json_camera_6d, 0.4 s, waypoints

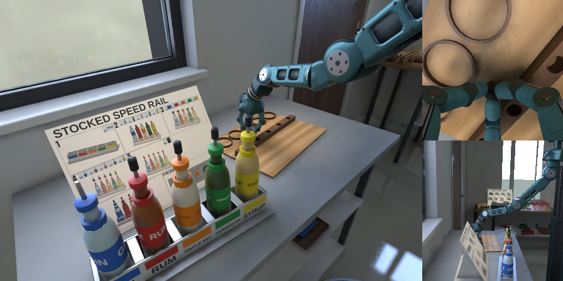R 151 -31 916, 5 85 52, 74 32 -59, 10, tips 0 -15 151, 10 6 150, -11 6 150. Base. Camera 503, -6 -85 -52
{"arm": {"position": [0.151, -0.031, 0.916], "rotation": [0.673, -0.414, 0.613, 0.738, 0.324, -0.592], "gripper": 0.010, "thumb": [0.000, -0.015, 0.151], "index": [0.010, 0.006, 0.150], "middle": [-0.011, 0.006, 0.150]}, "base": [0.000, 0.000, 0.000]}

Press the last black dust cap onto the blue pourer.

{"arm": {"position": [0.127, -0.060, 0.845], "rotation": [0.590, -0.445, 0.673, 0.806, 0.279, -0.522], "gripper": 0.000, "thumb": [0.000, -0.003, 0.144], "index": [-0.004, -0.003, 0.141], "middle": [0.004, -0.003, 0.140]}, "base": [0.000, 0.000, 0.000]}
